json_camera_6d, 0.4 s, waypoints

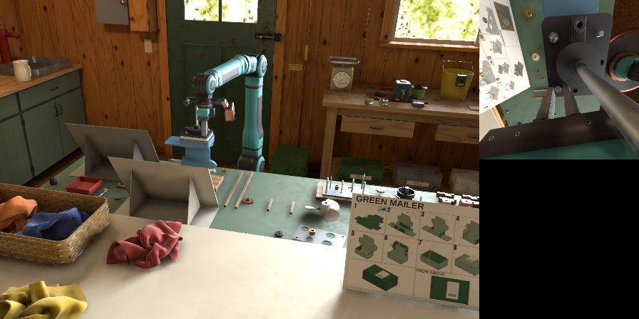R -158 -123 1920, -2 91 41, 7 -40 91, 17. Base. Camera 967, 2 -91 -41
{"arm": {"position": [-0.158, -0.123, 1.920], "rotation": [-0.997, -0.050, 0.058, 0.073, -0.403, 0.912], "gripper": 0.017}, "base": [0.000, 0.000, 0.000]}

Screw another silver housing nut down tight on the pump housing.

{"arm": {"position": [-0.158, -0.123, 1.919], "rotation": [-0.974, -0.108, 0.200, 0.226, -0.401, 0.888], "gripper": 0.007}, "base": [0.000, 0.000, 0.000]}
